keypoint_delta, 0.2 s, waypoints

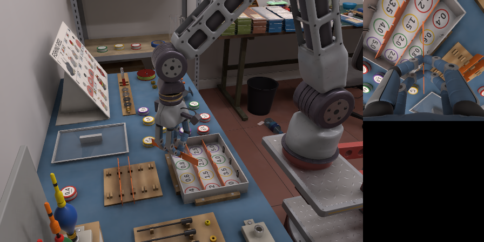R -25 505 645, 2 100 -1, -60 0 -80, 0, tips 19 -5 145, 18 6 146, -18 5 146, -18 -6 146. Camera 583, 0 54 84, 100 0 0

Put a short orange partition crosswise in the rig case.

R529502523498500503511500497t500529479i500459467m500459466r500541467
